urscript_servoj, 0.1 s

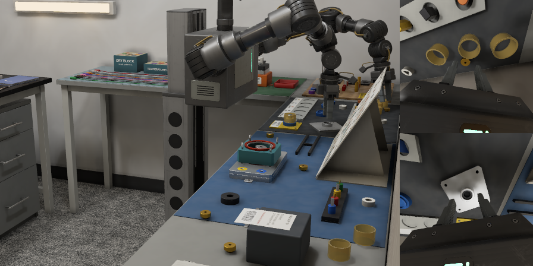R joints 120 -3 -117 101 -57 24 -10, 466 0 53, 0 0 -100, 41 -91 0, 51. L joints 111 41 -117 82 -67 14 106, 632 365 53, 20 -10 -97, 44 90 -1, 39. Torso joints 578. Base. Camera 865 -2060 566, -39 88 -28, 91 41 0
servoj([2.0911, -0.0462, -2.0382, 1.7675, -0.9922, 0.4172, -0.1786]) # right
rq_move(137) # right
servoj([1.9417, 0.7202, -2.0370, 1.4288, -1.1668, 0.2511, 1.8535]) # left
rq_move(163) # left
set_torso([0.578])
set_base([0.000, 0.000, 0.0000])

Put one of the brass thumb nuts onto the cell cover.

servoj([1.9327, 0.7172, -2.0359, 1.4270, -1.1590, 0.2448, 1.8500]) # left
set_base([0.000, 0.000, 0.0003])
